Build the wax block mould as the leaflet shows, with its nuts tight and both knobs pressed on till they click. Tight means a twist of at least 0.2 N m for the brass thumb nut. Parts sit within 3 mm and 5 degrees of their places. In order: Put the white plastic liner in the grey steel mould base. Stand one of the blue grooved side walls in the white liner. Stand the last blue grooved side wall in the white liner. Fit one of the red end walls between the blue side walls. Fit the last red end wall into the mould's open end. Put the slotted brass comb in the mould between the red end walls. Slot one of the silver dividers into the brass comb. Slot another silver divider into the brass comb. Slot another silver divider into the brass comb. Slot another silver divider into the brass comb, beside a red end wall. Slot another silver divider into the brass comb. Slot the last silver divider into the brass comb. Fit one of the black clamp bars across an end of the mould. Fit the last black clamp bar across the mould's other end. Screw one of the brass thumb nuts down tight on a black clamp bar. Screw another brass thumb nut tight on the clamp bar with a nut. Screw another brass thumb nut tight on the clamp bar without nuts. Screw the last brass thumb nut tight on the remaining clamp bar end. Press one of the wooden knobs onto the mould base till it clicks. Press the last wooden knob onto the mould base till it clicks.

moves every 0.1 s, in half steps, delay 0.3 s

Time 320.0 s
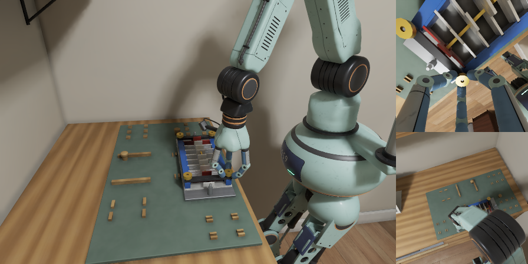C528 R523604398498600503590500544021t500482647i516510647m483508647e562467420

R500498500500546502500
R500498500498586502500m520491488
R500498500496604503500t500516492i478487486m521490487
R500498502498608502500t500518490i475486483m523489485
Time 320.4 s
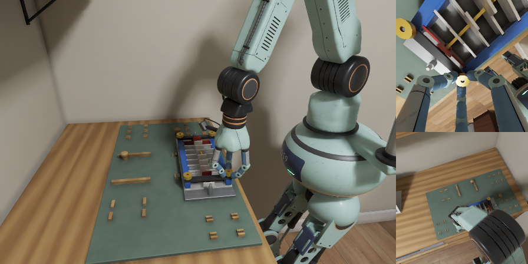C528 R523604398498600503595501530017t500484646i515509646m485508646e562467420

R500498502498608502500t500520489i472485481m526487483
R500498500498608502500t500521488i471484479m527487481
R502498500498608502500
R502498500499608504500m526487482
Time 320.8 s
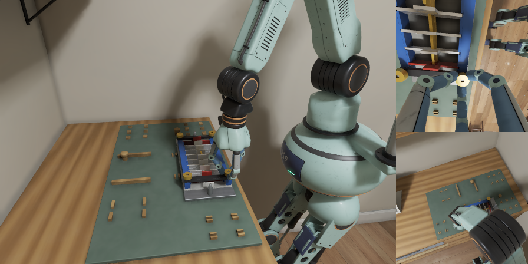C528 R523604398498600502588503452017t500484646i515508646m486508646e562467421

R502498500499608504500
R502498500498608502500
R502498500498608502500
R502498498498608502500
